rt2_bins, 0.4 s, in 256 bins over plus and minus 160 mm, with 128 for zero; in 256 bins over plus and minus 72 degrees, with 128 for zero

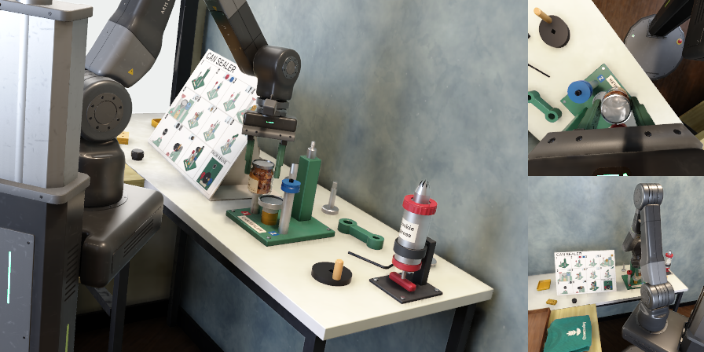R 283 -302 138, -14 -2 -99, -20 98 0, 52. Base. Camera -1194 -546 642, 93 15 -33, 21 -97 14

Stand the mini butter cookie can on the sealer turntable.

0 129 128 122 128 129 134 140 128 128 128
